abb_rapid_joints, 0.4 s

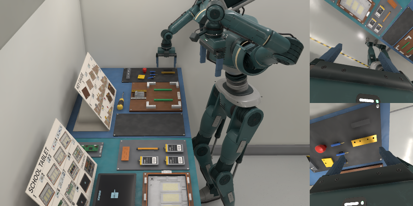R joints 78 117 -116 114 79 -54 109, 164 -536 75, 0 0 -100, -94 35 0, 102. L joints 160 61 -126 94 -58 115 -151, 359 379 522, 0 0 -100, 0 -100 0, 110. Torso joints 474. Base. Camera 960 1428 1109, -29 -80 -53, -94 34 0
T_ROB_R: MoveAbsJ [77.9,117.4,-116.4,114.1,78.7,-54.0,109.3], vmax, fine, tool0;
T_ROB_R: g_MoveTo 101.7;
T_ROB_L: MoveAbsJ [159.6,61.4,-126.5,93.6,-58.2,115.1,-150.9], vmax, fine, tool0;
T_ROB_L: g_MoveTo 110.0;
Set_torso [474.3];
Set_base [0.0,0.0,0.0];

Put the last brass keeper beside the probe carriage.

T_ROB_R: MoveAbsJ [77.0,116.6,-121.6,110.1,78.9,-47.8,106.5], vmax, fine, tool0;
T_ROB_L: MoveAbsJ [159.7,61.3,-126.4,93.3,-58.2,115.4,-151.0], vmax, fine, tool0;
Set_torso [471.7];
Set_base [-0.1,0.0,0.0];
